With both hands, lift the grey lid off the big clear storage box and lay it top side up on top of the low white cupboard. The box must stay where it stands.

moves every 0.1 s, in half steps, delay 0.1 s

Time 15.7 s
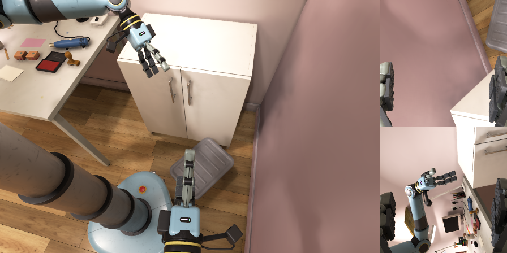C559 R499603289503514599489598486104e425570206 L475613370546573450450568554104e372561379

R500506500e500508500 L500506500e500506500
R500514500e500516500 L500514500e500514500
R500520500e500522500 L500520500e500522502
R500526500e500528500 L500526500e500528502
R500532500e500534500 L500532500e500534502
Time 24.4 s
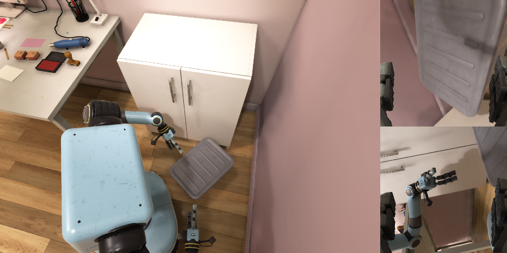C559 R499758289503514599489598486104e429719204 L474769370546574450450568554104e373704393

L500500500500500498500
hold
hold
L500502500
R500500500500500500460 L500502500500500500460
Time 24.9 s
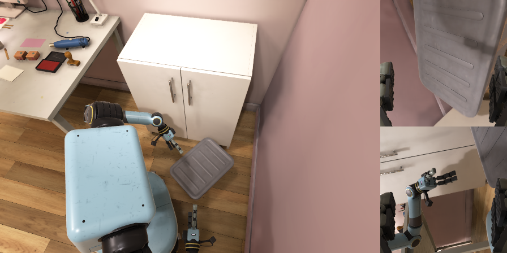C559 R499759289503514599489598486104e429719204 L475770370546573450451568554104e373704393

R500510502500500500460 L496508499500500500460
R502524502500500500460 L490518500500500500460
R503544507500500500460 L482534501500500500460
R504564511500500500462 L473550502
R507580517 L468564499
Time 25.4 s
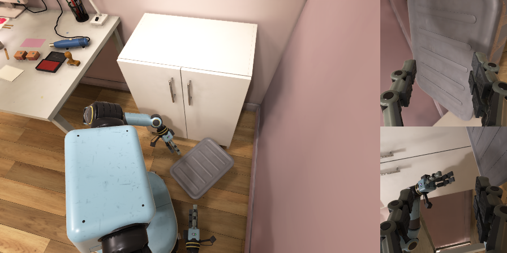C559 R500768291503513599489599487057e432722209 L471777371546573450451568554052e371705389

R509590522 L468574497500500502500
R506588525498498500500 L470576497
R506580527 L474572496
R507564523 L481558495
R504546517 L486542496
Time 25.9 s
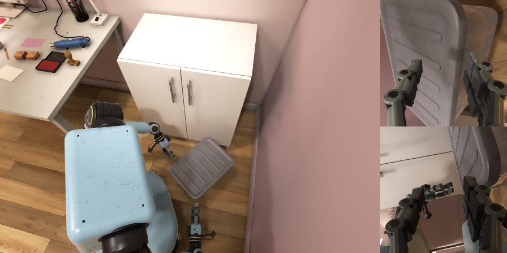C559 R502790297502513599489599487048e443729223 L464796369546573450450568554052e373712378

R500526510 L492524499
R499512504
hold
hold
L500500498
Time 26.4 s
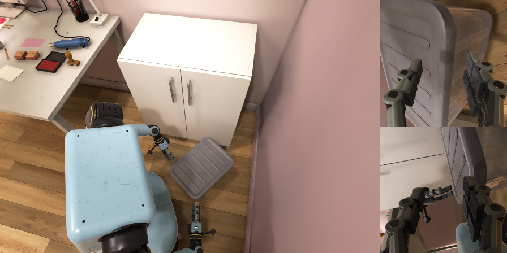C559 R502793299502514599489598487048e446730225 L463799369546573450450568554052e374713377

L503506496
L509512495
L513522492
L518528487
L519530483500500498500
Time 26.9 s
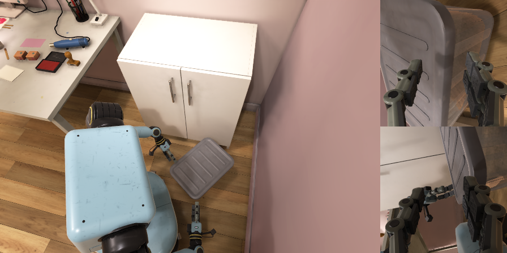C559 R502793299502514599489598486048e445730225 L466803367546573450450568554052e378717372

L519528483
L514522486
L511514492
L505508497
L500502498
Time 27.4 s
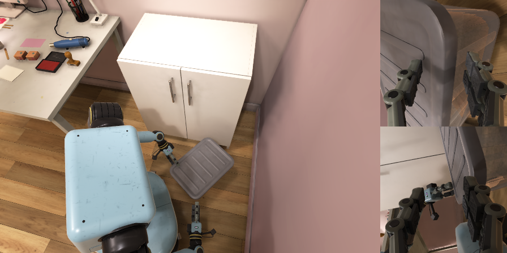C559 R502793299502514599489598486048e445730225 L469809364546573450451568554052e382721368

hold
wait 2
L500500500500500500460
L500500500500500500460
L500500500500500500460
L500498500500498500460
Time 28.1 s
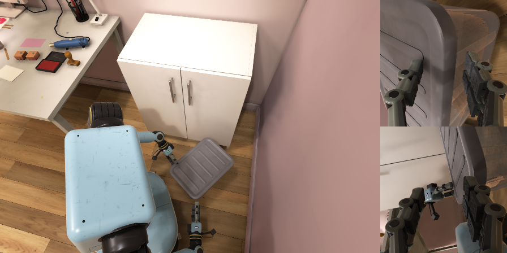C559 R502793299502514599489598486048e445730225 L469809364546573450451568554040e382721368

L500498500500498500466
hold
L500500500
hold
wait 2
L500494502497500504500
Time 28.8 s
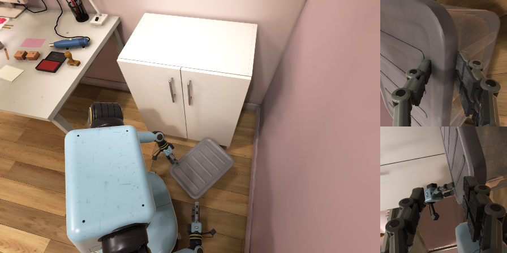C559 R502793299502514599489598486048e445730225 L469809364547573450450568554030e382721368

L501486504495500505500
L501476504493500509500
L502470502488498512500
L502464502488498514500
L502462502488500514500
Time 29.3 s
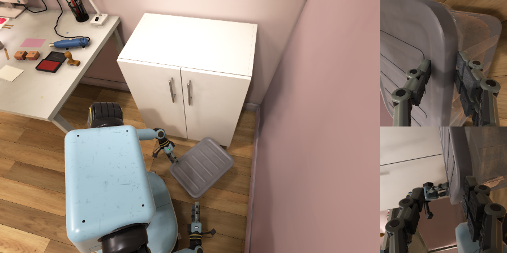C559 R502793299502514599489598486048e445730225 L470802365542572445446568549030e382720372

L502470502490500513500
L500480502493500509500
L500490500
hold
hold
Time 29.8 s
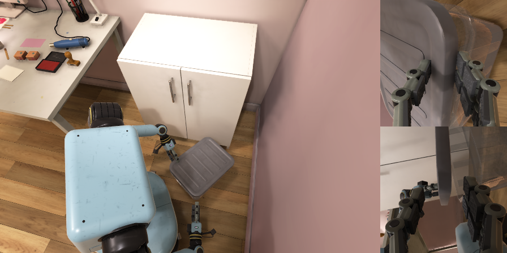C559 R502793299502514599489598486048e445730225 L470797365538572441443568546030e382719375

R501500508500498500500 L498500500
R500502516
R500502528500496502500
R498504538500496502500
R499504544
R498506540
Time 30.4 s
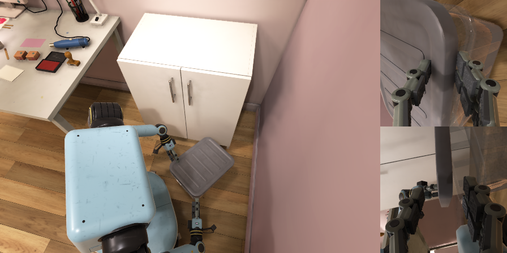C559 R502794306500514599489598486048e447731231 L470797365538572441443568546030e382719375

R499504532
R499502522
R500500510
hold
hold
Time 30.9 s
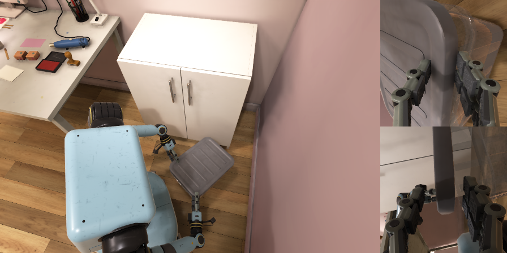C559 R502795312500514599488598486048e448731235 L470797365538572441443568546030e382719375

R500500500500500500460
R500500500500500500460
R500498500500500500460
R500498500500500500461
hold
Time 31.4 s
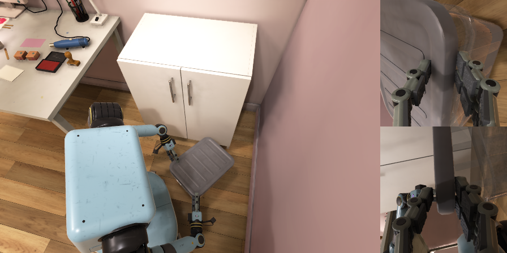C559 R502795312500514599488598486023e448731235 L470797365538571441443568545030e382719375

hold
hold
hold
R500486500 L500486500
R500470500 L500470502500500502500
R498448498 L502448502
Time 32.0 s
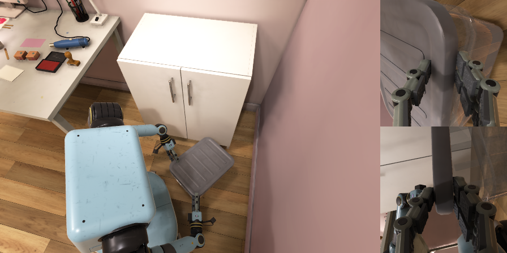C559 R502793312499515599488598485022e446731234 L470795365537571441442568545030e381718376

R501430496 L506432503
R505418493 L510418500502502498500
R510410489503502496500 L517410496503502496500
R513410484505502497500 L523408493505504497500
R517412480505504495500 L528408490505504497500
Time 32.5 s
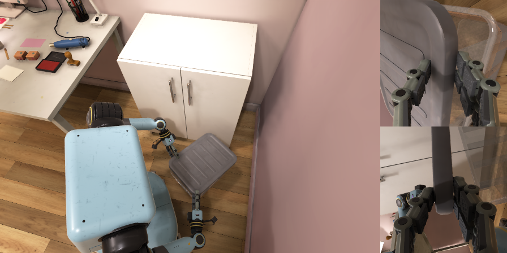C559 R503773311502515599488598486022e435728229 L473775364537571440443568546030e376710387

R519412479505504495500 L532410489505506497500
R522414477505504495500 L534412489503506496500
R521422479505504495500 L534420489503506496500
R519432481505504495500 L530430490505506497500
R517446484 L524446491
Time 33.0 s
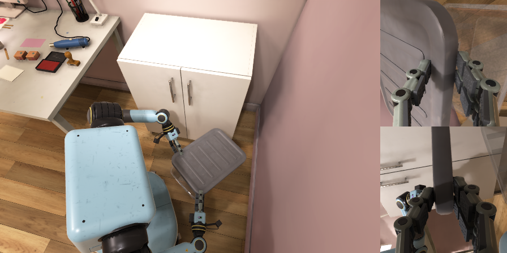C559 R508751305507512599490599489022e431725220 L481752361536572440448569551030e381709395

R512464488503500496500 L517464494502502498500
R505482493 L510482500
R501494496502500498500
hold
hold
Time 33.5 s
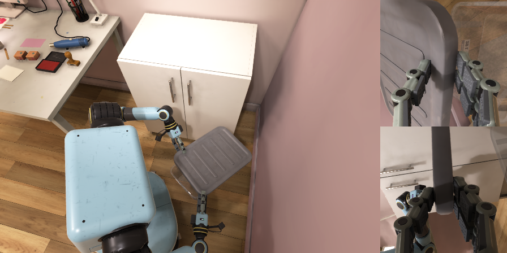C559 R510745303509511599491599490022e432725218 L484746359536572440450569552030e384710396

R500498498 L500498502
R500494498502498498500 L500494502
R500484498e505490497 L501484504e500488500
R500474498e504480499 L501474504502500498500e501482494
R500466498e504472499 L501466504e500476490
R500462498502498498500e504468499 L500462502e500472490
